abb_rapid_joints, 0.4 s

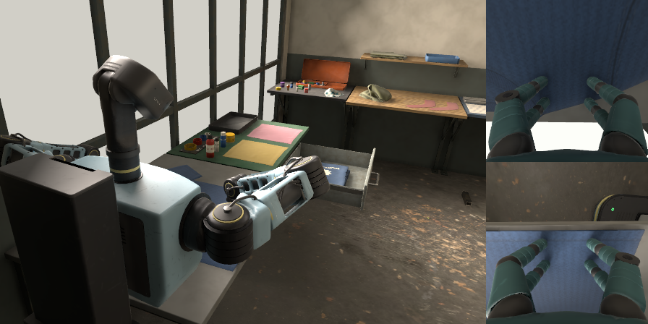R joints 98 19 -120 94 -84 62 66, 450 -54 756, 0 0 -100, -100 -9 0, 56, tips 19 -36 131, 19 36 131, -19 36 131, -19 -35 131. L joints 110 86 -132 87 93 -68 5, 398 539 756, 0 0 -100, -100 -9 0, 56, tips 19 36 131, 19 -35 131, -19 -35 131, -19 36 131. Torso joints 605. Base. Camera -461 -528 1512, 82 41 -40, 46 -89 3
T_ROB_R: MoveAbsJ [97.6,19.2,-119.8,94.0,-84.1,62.2,66.4], vmax, fine, tool0;
T_ROB_R: g_MoveTo 55.7;
T_ROB_R: Set_thumb [18.6,-36.0,130.9];
T_ROB_R: Set_index [18.6,35.9,130.8];
T_ROB_R: Set_middle [-18.6,35.8,130.8];
T_ROB_R: Set_ring [-18.6,-35.4,130.8];
T_ROB_L: MoveAbsJ [110.2,86.1,-132.3,86.7,92.8,-67.8,4.7], vmax, fine, tool0;
T_ROB_L: g_MoveTo 55.6;
T_ROB_L: Set_thumb [18.5,36.3,131.0];
T_ROB_L: Set_index [18.6,-35.5,131.3];
T_ROB_L: Set_middle [-18.6,-35.4,131.3];
T_ROB_L: Set_ring [-18.6,35.8,130.7];
Set_torso [605.0];
Set_base [0.0,0.0,0.0];

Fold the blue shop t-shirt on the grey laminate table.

T_ROB_R: MoveAbsJ [97.5,19.0,-119.9,94.0,-84.2,62.1,66.7], vmax, fine, tool0;
T_ROB_R: g_MoveTo 31.4;
T_ROB_R: Set_thumb [18.6,-25.1,129.6];
T_ROB_R: Set_index [18.6,18.6,128.3];
T_ROB_R: Set_middle [-18.6,18.5,128.4];
T_ROB_R: Set_ring [-18.6,-19.0,128.4];
T_ROB_L: MoveAbsJ [109.9,85.6,-132.5,86.4,93.1,-67.6,4.6], vmax, fine, tool0;
T_ROB_L: g_MoveTo 32.1;
T_ROB_L: Set_thumb [18.5,25.3,130.0];
T_ROB_L: Set_index [18.6,-19.3,128.3];
T_ROB_L: Set_middle [-18.6,-19.3,128.3];
T_ROB_L: Set_ring [-18.6,19.8,128.7];
